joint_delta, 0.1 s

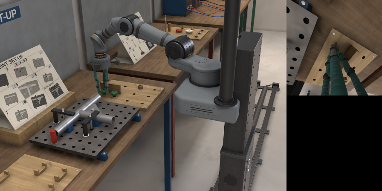R joints 22 -11 68 57 -17 65 -102, 688 -155 43, 0 0 -100, 95 -30 0, 38. Torso joints 860. Base. Camera -300 1414 917, 38 -81 -45, -91 -41 -4

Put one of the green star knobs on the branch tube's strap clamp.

R500500488502495514496491 B500500500
